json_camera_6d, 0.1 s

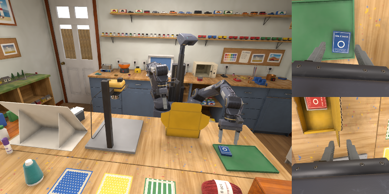R 122 58 924, 13 98 17, -10 19 -98, 30. L 467 253 841, -8 99 10, -98 -10 15, 72. Base. Camera 627, 3 -92 -39
{"right": {"position": [0.122, 0.058, 0.924], "rotation": [0.987, -0.110, -0.120, -0.098, 0.185, -0.978], "gripper": 0.030}, "left": {"position": [0.467, 0.253, 0.841], "rotation": [-0.160, 0.087, -0.983, -0.984, -0.097, 0.151], "gripper": 0.072}, "base": [0.000, 0.000, 0.000]}

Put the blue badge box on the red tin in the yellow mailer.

{"right": {"position": [0.122, 0.058, 0.924], "rotation": [0.987, -0.110, -0.120, -0.098, 0.186, -0.978], "gripper": 0.030}, "left": {"position": [0.466, 0.262, 0.842], "rotation": [-0.158, 0.084, -0.984, -0.984, -0.096, 0.150], "gripper": 0.072}, "base": [0.000, 0.000, 0.000]}
